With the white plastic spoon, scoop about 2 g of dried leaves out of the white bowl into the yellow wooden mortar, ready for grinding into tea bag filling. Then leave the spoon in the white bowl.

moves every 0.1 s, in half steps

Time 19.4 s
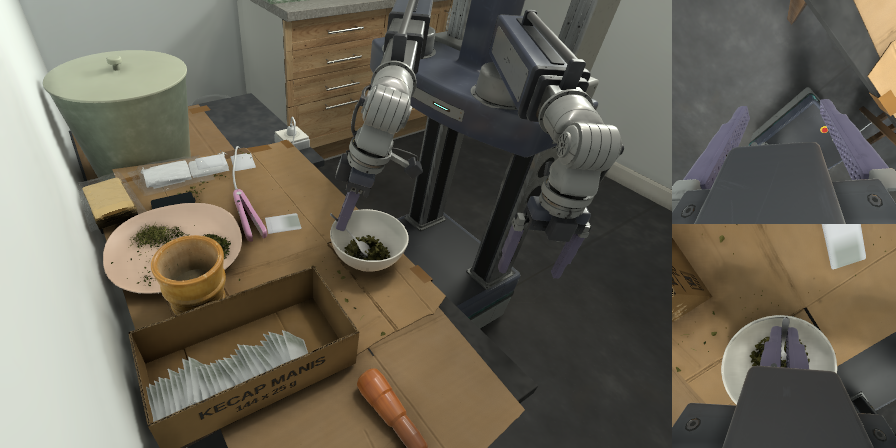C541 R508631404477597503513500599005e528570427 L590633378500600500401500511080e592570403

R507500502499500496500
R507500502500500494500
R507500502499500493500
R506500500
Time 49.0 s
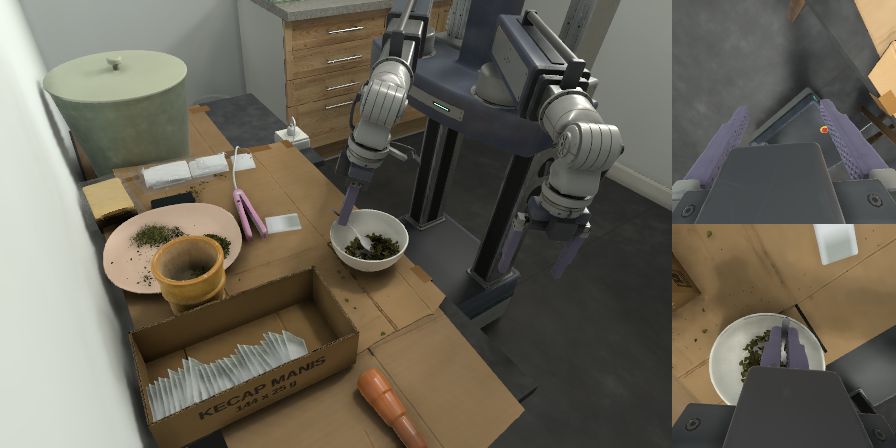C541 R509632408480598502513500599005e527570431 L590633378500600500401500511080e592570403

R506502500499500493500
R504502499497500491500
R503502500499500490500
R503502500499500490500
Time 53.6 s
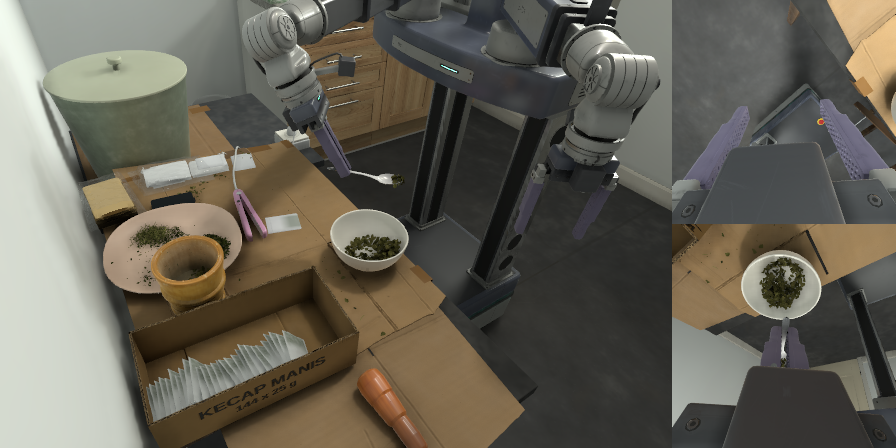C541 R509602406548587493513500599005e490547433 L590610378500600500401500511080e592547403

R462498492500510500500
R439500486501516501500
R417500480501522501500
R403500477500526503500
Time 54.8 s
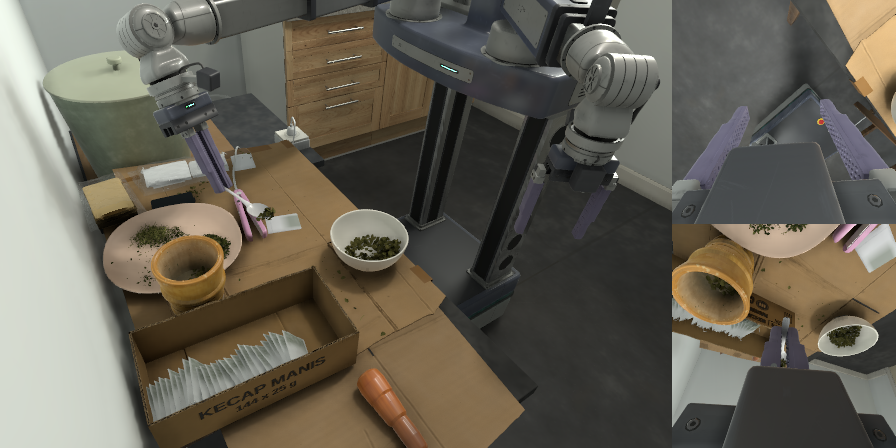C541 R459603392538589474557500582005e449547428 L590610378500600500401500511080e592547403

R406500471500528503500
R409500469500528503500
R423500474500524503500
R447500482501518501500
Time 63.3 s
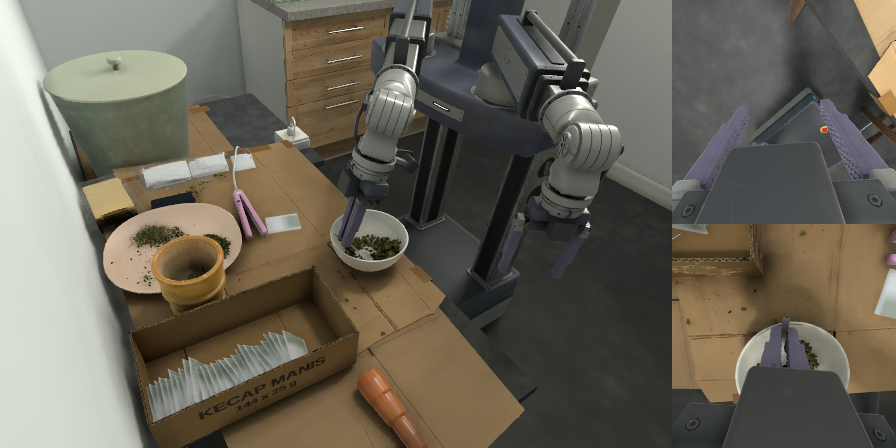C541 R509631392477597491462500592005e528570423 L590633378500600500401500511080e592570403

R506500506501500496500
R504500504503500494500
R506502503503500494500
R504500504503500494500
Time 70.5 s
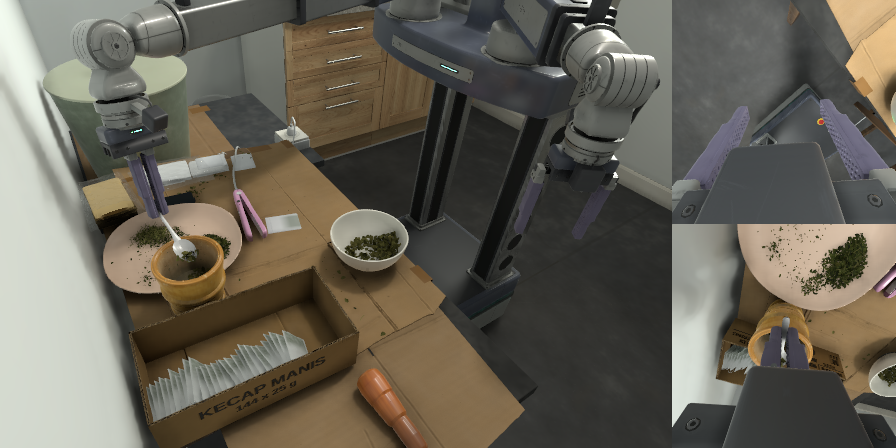C541 R434608382512597481571505570005e442547414 L589610378500600500401500511080e592547403

R505510485528482540500
R507500485527482543500
R507492485529482542500
R507482485529484542500
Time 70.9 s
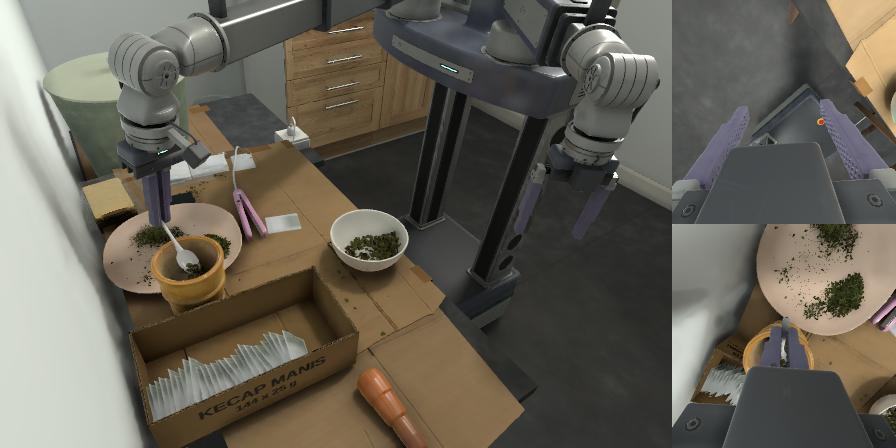C541 R436609378481598503557509581005e459547400 L590610378500600500401500511080e592547403

R507474485530484540500
R512464486528484540500
R513456485528486540500
R516448485526486542500
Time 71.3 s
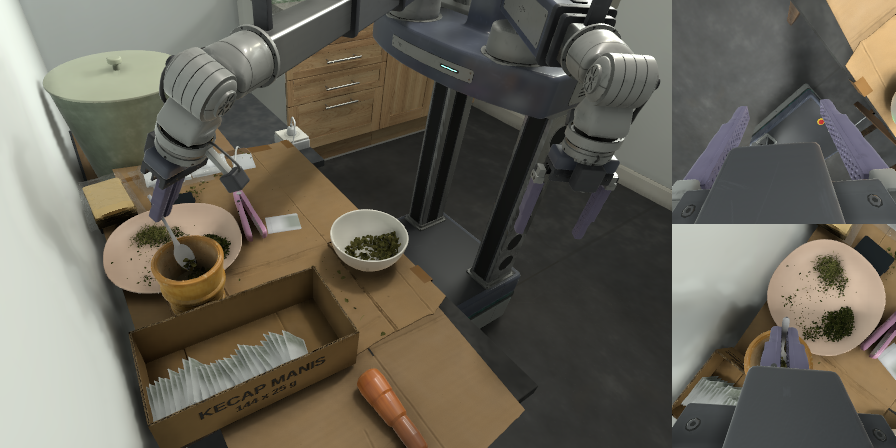C541 R438602374453587518546507589005e476547388 L590610378500600500401500511080e592547403

R520440483526486542500
R524430485525484543500
R527424485523484544500
R529418486523486544500
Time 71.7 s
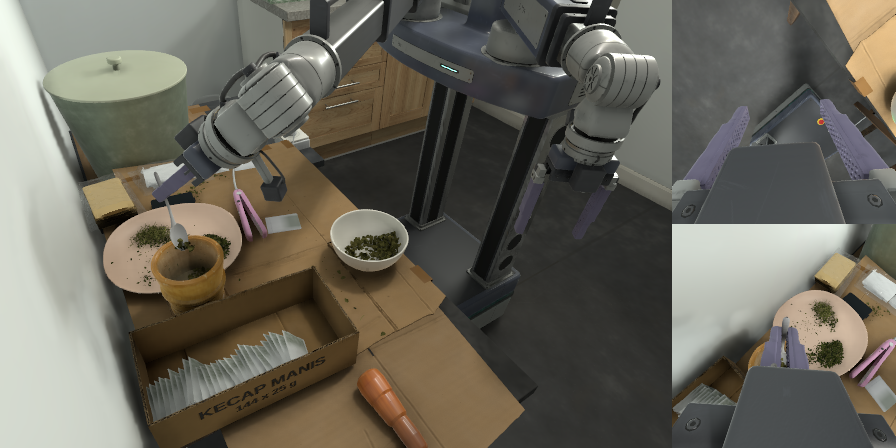C541 R444588371428565524534503594005e495547380 L590610378500600500401500511080e592547403

R529412486520486544500
R531406486520486547500
R533408491518486544500
R523436495511490528500
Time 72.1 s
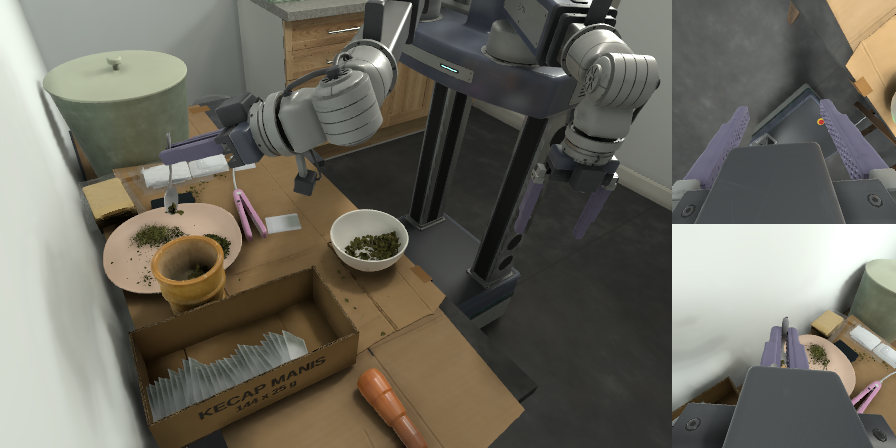C541 R450571368410537523525500597005e511547378 L590610378500600500401500511080e592547404

R507472499504496513500
hold
R499498501
hold
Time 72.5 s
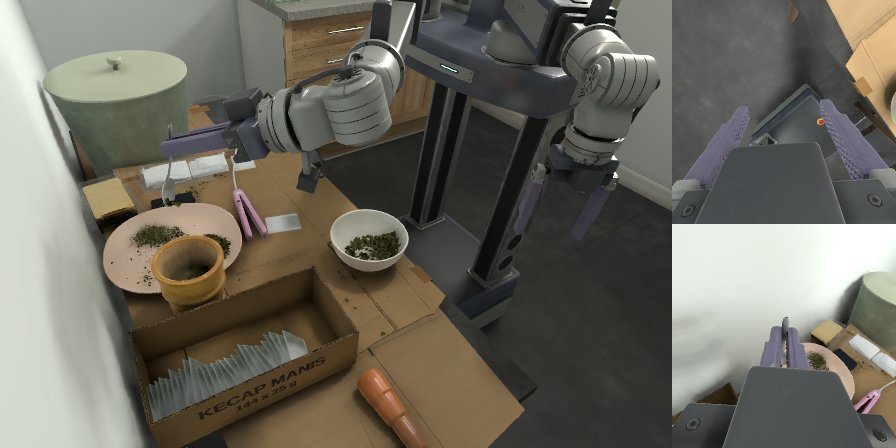C541 R451569368409534523524499597005e513547378 L590610378500600500401500511080e592547404

R507506510499500496500
R522518523499500490500
R543534539496500482500
R565552556492500474500
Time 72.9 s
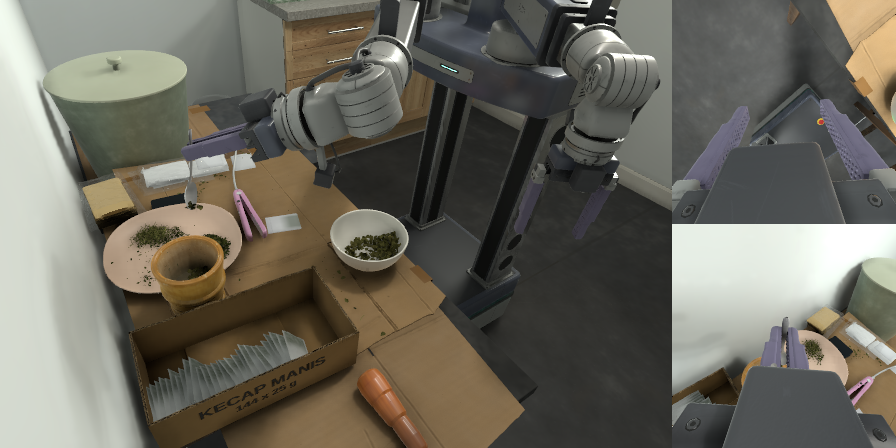C541 R457574373412542522524499597005e516547383 L590610378500600500401500511080e592547404

R579562568491500467500
R583564572492498466500
R585564571491498464500
R585560571491500464500
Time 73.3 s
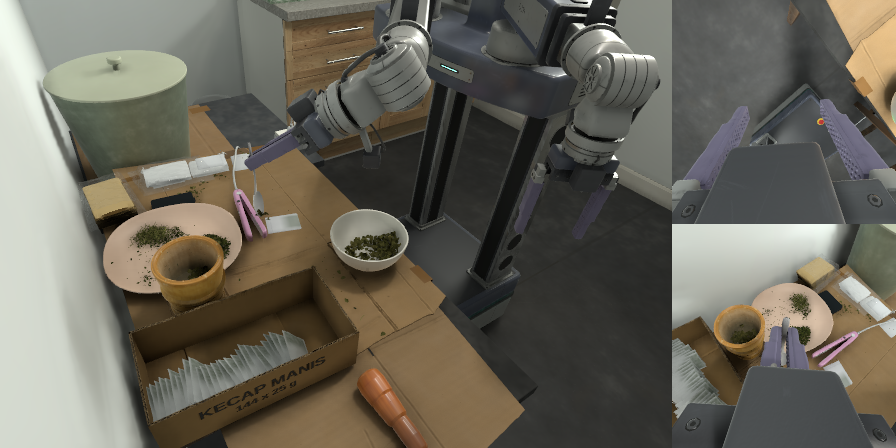C541 R474587387424563517522500597005e525547399 L590610378500600500401500511080e592547404

R585558571491500464500
R584554569492500466500
R585550571492500466500
R586546570492498466500
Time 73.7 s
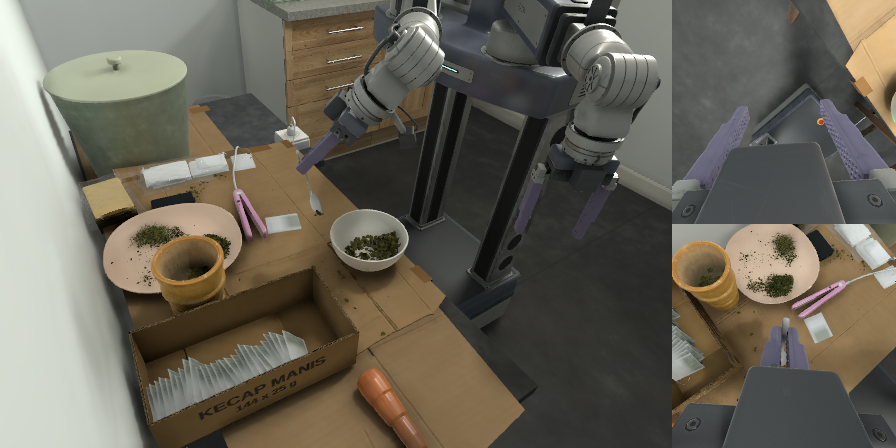C541 R490596400439578514522500598005e532547416 L590610378500600500401500511080e592547403

R578540564492498469500
R561528549495500474500
R540518533496500482500
R518508516
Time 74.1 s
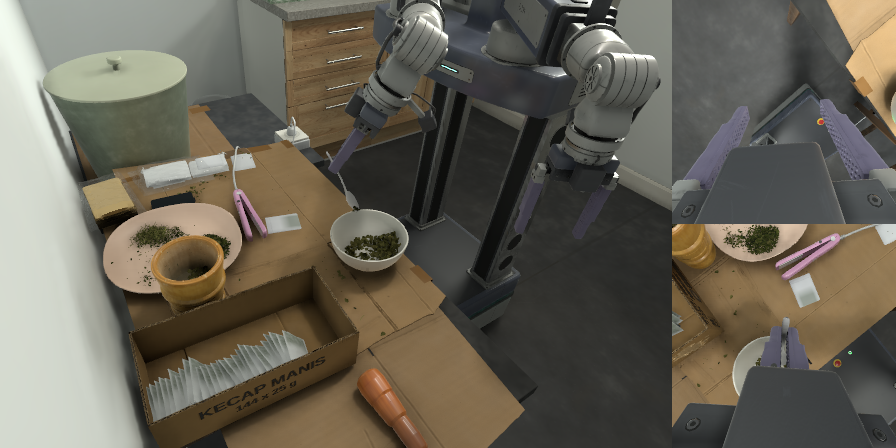C541 R503603410454589509521501598005e536547429 L590610378500600500401500511080e592547403

hold
hold
hold
hold
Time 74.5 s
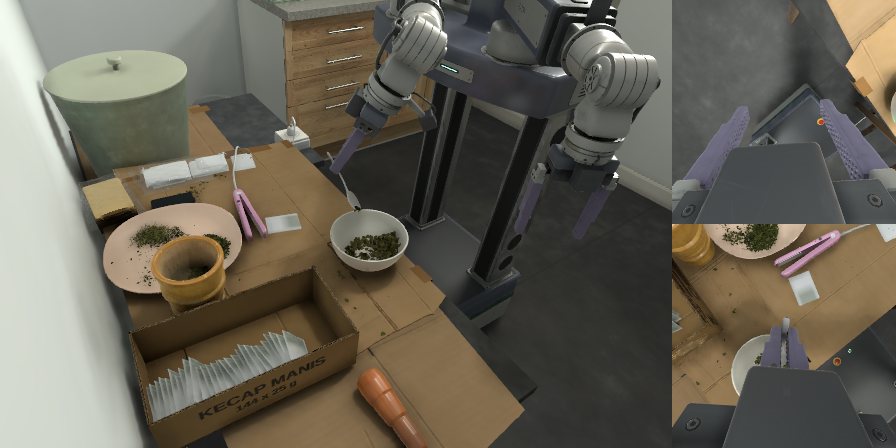C541 R504603411456589509521501598005e536547430 L590610378500600500401500511080e592547403

hold
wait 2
R499502501 L499502501
R499512501e500514500 L499512501e501514499
R499528501e500530500 L499528501e501530499
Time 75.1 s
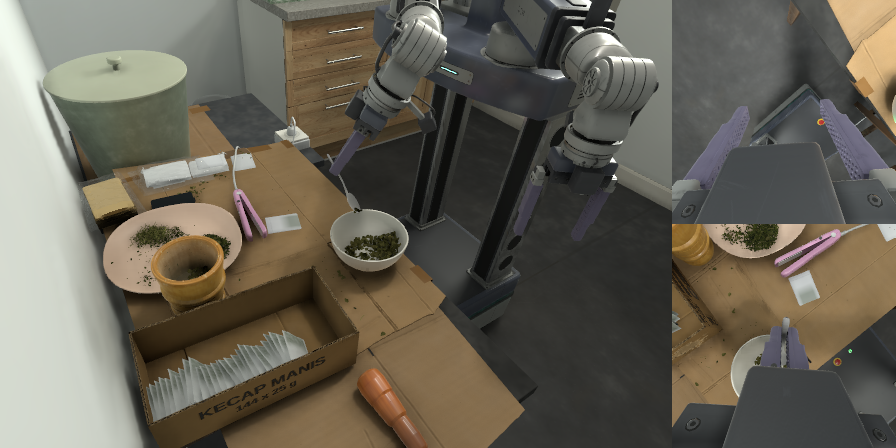C541 R504605411455589509521501598005e536548430 L590612378500600500401500511080e592548403

R499546501e497542500 L499544501e501542499
R499558501e493548501 L499556501e501548499
R499558501e493548501 L499558501e501548499
R499556501e497546500 L499558501e501546499
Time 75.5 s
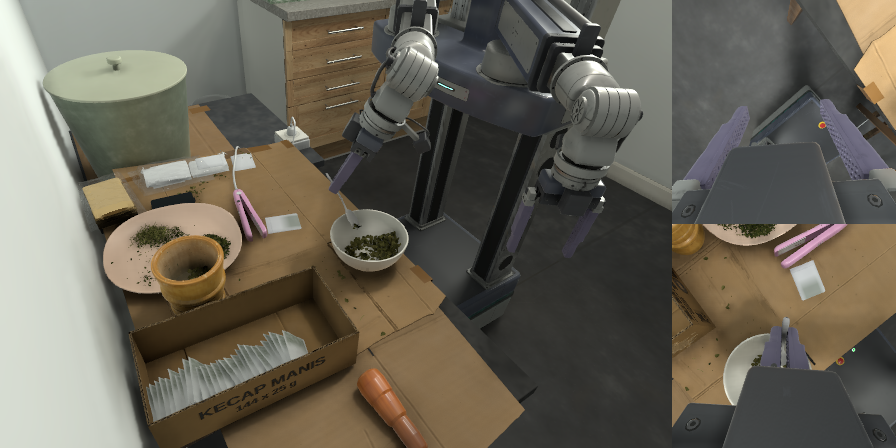C541 R504615411457590509521501598005e535558430 L590622378500600500401500511080e592558403

R499554501e499546499 L499558501e501546499
R499552501e500546500 L499556501e500546500
R499548501e504546499 L499550501e500546500
R501534501e507540499 L500538503e501540499
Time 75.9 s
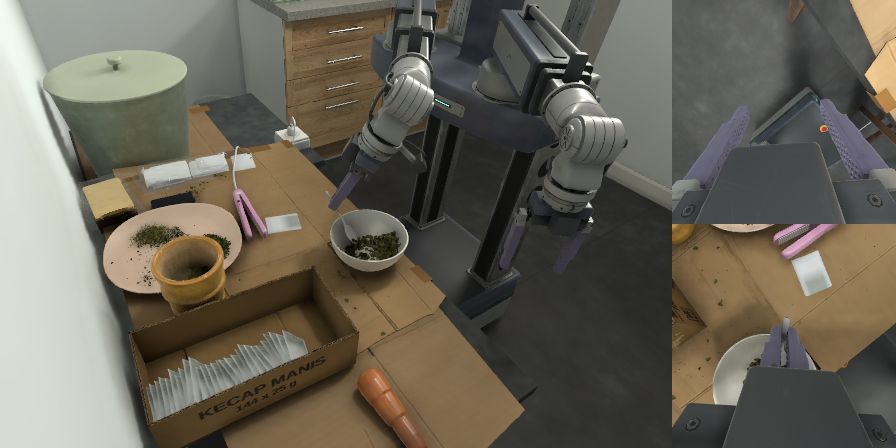C541 R504625411456589509521501598005e535568430 L590632378500600500401500511080e592568403

hold
hold
R497496503
hold
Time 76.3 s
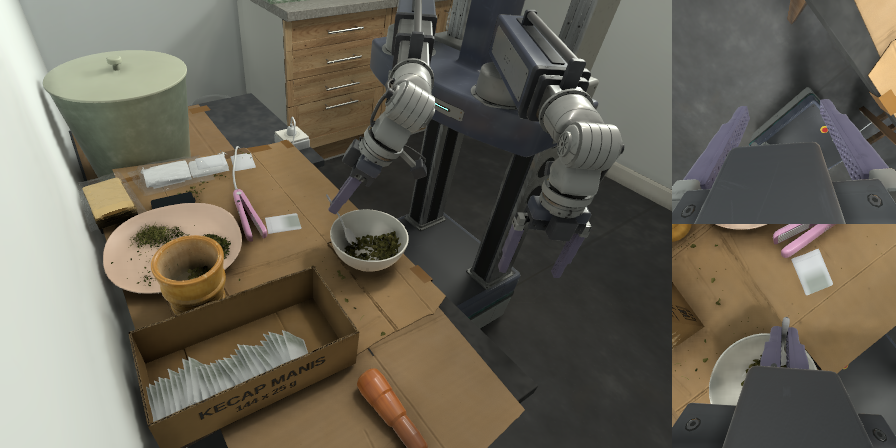C541 R504626411455589509521501598005e536570430 L590633378500600500401500511080e592570404

hold
hold
R500502500499500496500
R500506500497500491500
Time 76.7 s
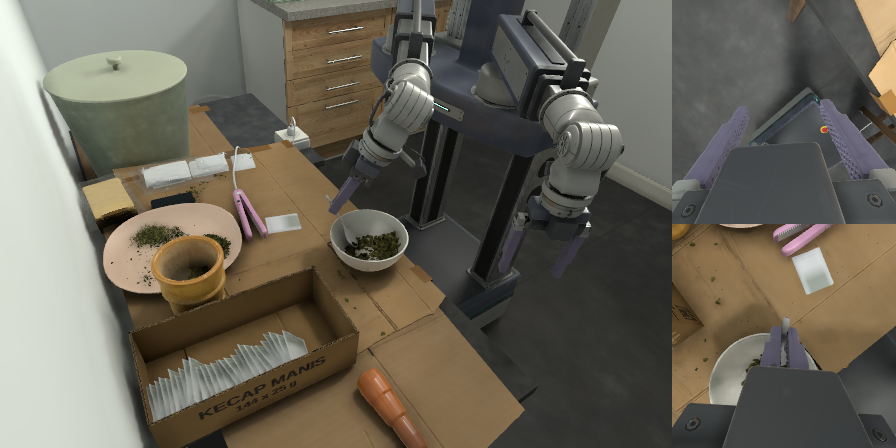C541 R504626411456589509521501598005e535570430 L590633378500600500401500511080e592570404

R500508500497500489500
R501508501497500489500
R501508501499500490500
R501506501499500490500
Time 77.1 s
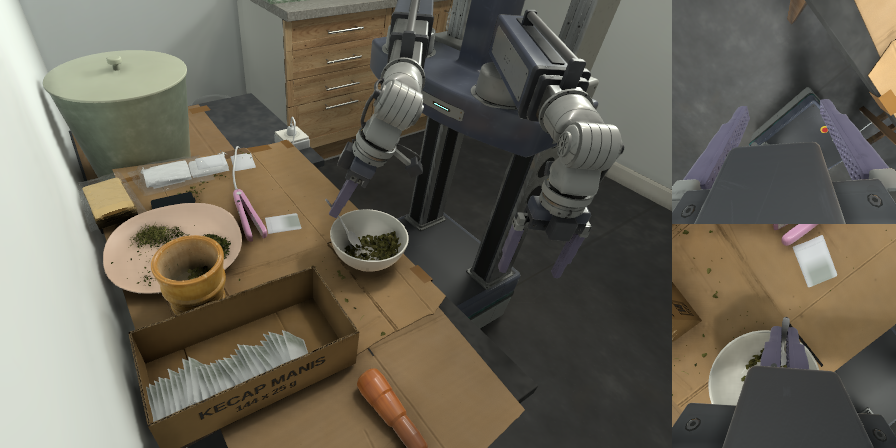C541 R504628411463593508521500598005e532570431 L590633378500600500401500511080e592570404

R503506500497500491500
R503504500497500491500
R503504500499500493500
R506504500499500493500
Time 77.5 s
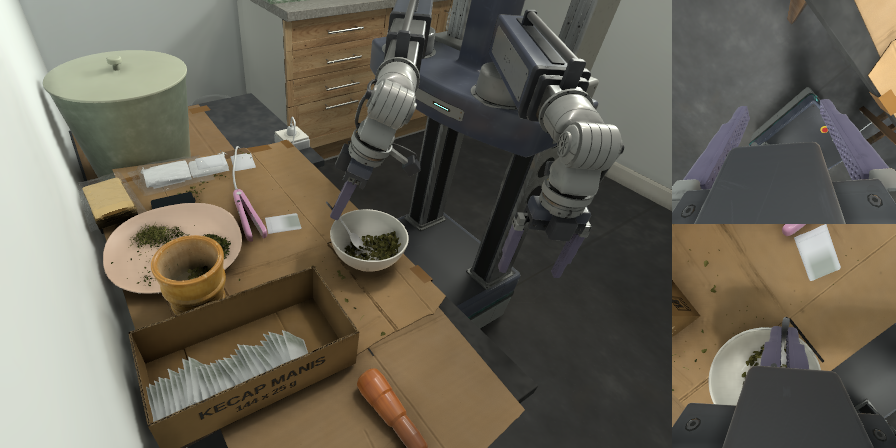C541 R505630410469595507521500598005e530570431 L590633378500600500401500511080e592570404

R506502500499500493500
R506502500497500494500
R503502500497500494500
R504502501499500493500
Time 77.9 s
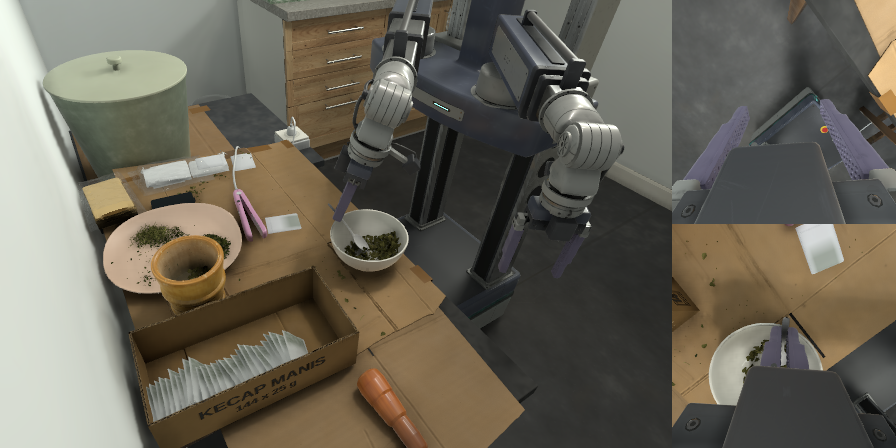C541 R506631410473596505521501598005e529570432 L590633378500600500401500511080e592570404

R506502500
R506502500499500496500
R506502500497500494500
R506502500499500493500
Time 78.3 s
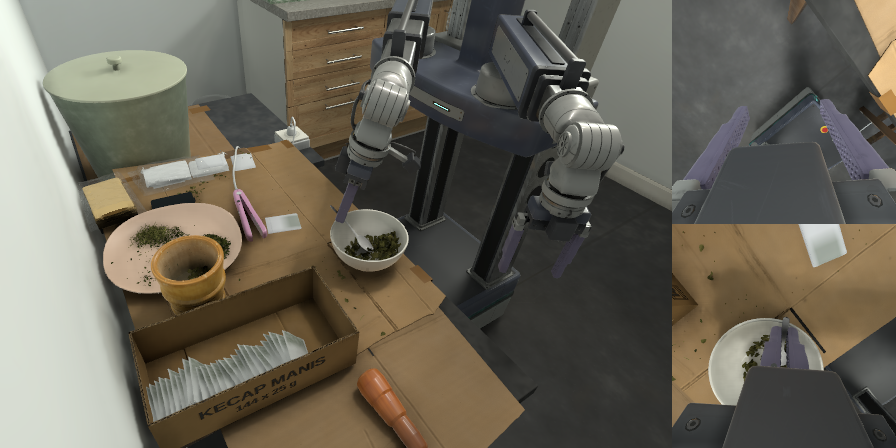C541 R508631410477597504521501598005e528570432 L590633378500600500401500511080e592570404

R504502499500500494500
R506500497499500496500
R507500499497500494500
R506502500497500494500
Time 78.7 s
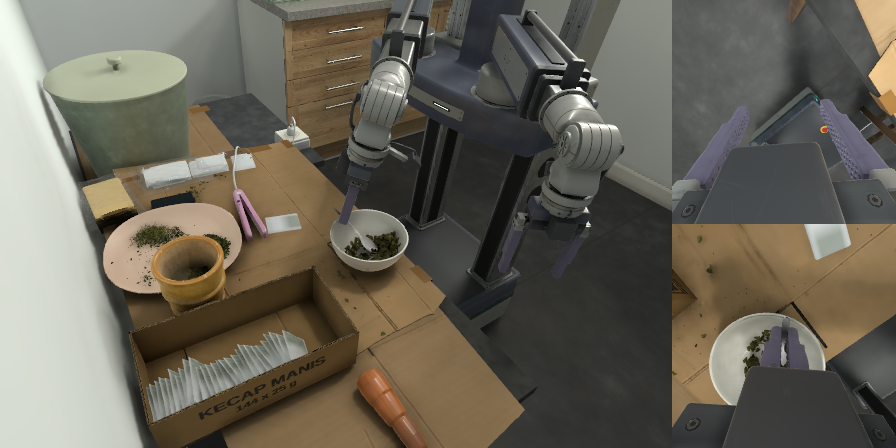C541 R509632409481598503521501598005e527570432 L590633378500600500401500511080e592570404

R504502501499500493500
R504502499499500493500
R504502499499500490500
R503502500497500489500
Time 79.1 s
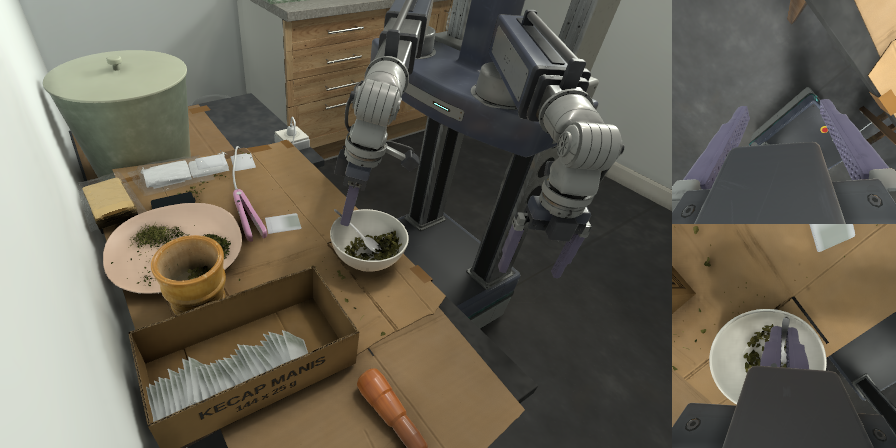C541 R510632409487599503521500598005e525570432 L590633378500600500401500511080e592570404

R501502501497500489500
R500500500497500489500
R501500499497500489500
R501500499497500489500
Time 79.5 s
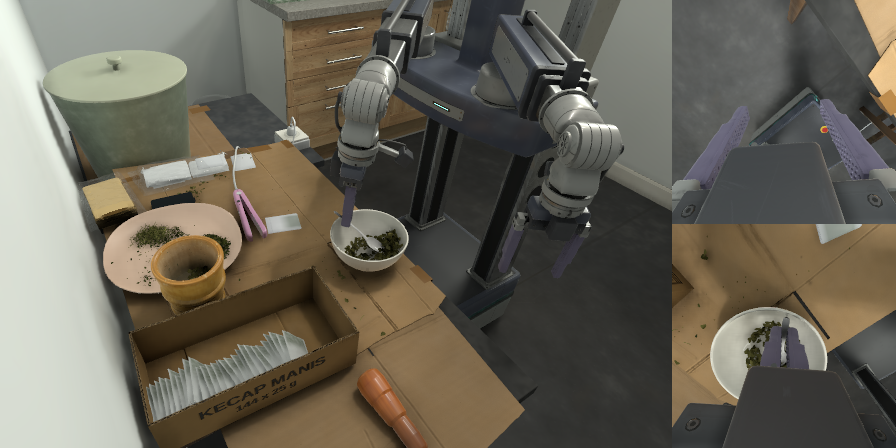C541 R511633409495600501521500598005e521570432 L590633378500600500401500511080e592570404

R503500500497500489500
R503498500497500489500
R504498499497500489500
R503498497497500489500
